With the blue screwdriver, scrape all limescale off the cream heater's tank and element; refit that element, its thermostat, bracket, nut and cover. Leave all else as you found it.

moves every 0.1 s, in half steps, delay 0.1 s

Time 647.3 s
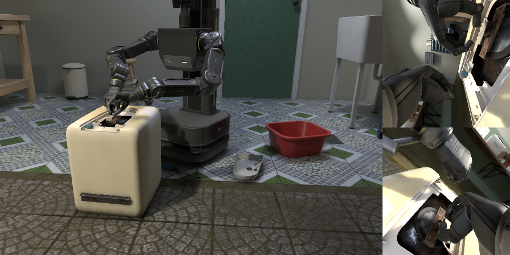C518 R422588575499600493486493401011t515523591i514556592m505536562r492534555l482533550e403535673 L426578544456567440589541480003t512468605i520453605m505453605r492466555l482467550e526558608

R502532502500494500500
R500526502
R500520502
R500514502
hold
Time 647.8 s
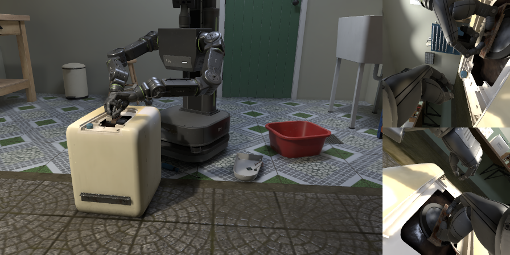C518 R422594575499600493489493401011t514523590i514556592m505536562r492534555l482533550e404538673 L426578544456567440589541480003t512468605i520453605m505453605r492466555l482467550e526558608

hold
hold
Rt500504501i500495500
hold
hold
Ri501495500
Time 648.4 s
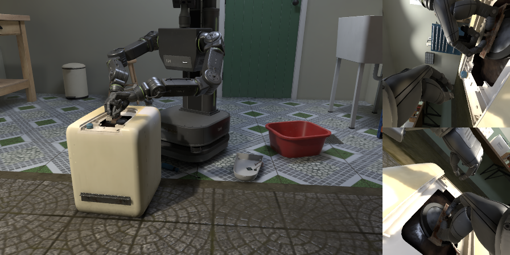C518 R422594575499600493489493401007t514524590i515552592m505536562r492534555l482533550e405539673 L426578544456567440589541480003t512468605i520453605m505453605r492466555l482467550e526558608

Ri500495500
Rt500503501
Rt500503500i500495500
Rt500503501i500495500
Rt500503500i500499500
